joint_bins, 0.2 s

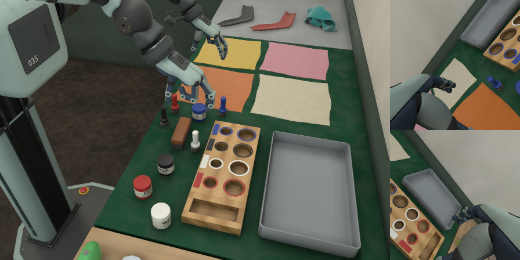R joints 143 14 48 102 50 -7 -5, 545 -84 269, 0 0 -100, 100 0 0, 76, tips 13 -6 104, 20 81 105, 5 85 105, -9 34 56. L joints 149 -3 -25 122 -24 7 -10, 493 286 181, 0 0 -100, -100 0 0, 81, tips 13 11 103, 20 -89 104, 5 -89 105, -9 -34 56. Torso joints 738. Base. Camera 717 -619 681, -21 72 -66, 96 28 -1

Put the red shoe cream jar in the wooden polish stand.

127 136 125 152 126 145 138 224 128 130 128 128 128 128 128 129 128 128 128 128 128 128 128 128 128 128 128 255 128 128 128 128 128 128 128 128 128 128 128 128 128 128 128 128
